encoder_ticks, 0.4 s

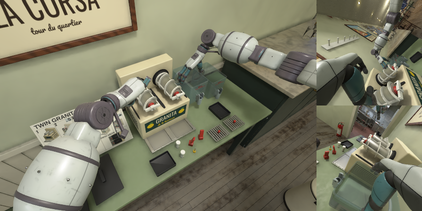R joints 70 34 -57 53 98 -80 -82, 797 -275 208, 1 0 -100, -1 100 0, 119, tips 21 -20 148, 30 137 149, 6 135 151. L joints 44 60 -40 117 92 -27 -50, 649 145 405, 56 -38 -74, -16 82 -54, 28, tips 24 -24 133, 25 -92 135, 8 -54 92. Torso joints 560. Base. Camera 189 301 869, 58 -31 -75, -50 -87 -2
2840,2438,1400,2655,3168,1134,1115,119,21,-20,148,30,137,149,6,135,151,2548,2727,1588,3380,3100,1737,1477,28,24,-24,133,25,-92,135,8,-54,92,560,0,0,2048

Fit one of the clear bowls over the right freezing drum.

2891,2469,1404,2720,3184,1085,1188,119,19,-1,152,29,117,155,6,126,153,2545,2726,1587,3378,3102,1738,1473,29,24,-24,133,25,-92,134,8,-54,92,561,0,0,2048
